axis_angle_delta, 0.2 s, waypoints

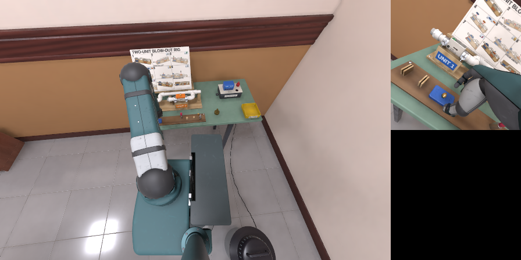R 224 -534 63, 13 -1 -99, 9 -100 2, 31, tips 15 15 125, 15 79 126, 7 44 74. Base. Head -90 58. Camera -60 104 912, 0 -53 -85, -100 0 0

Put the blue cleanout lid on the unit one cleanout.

position: 0.6 -0.1 -1.1; rotation: 0.01 0.45 0.89 1.1; gripper: 3.2; thumb: 0.0 -0.1 0.0; index: 0.0 -0.1 0.0; middle: 0.0 0.0 0.0
base: 0.0 0.0 0.0
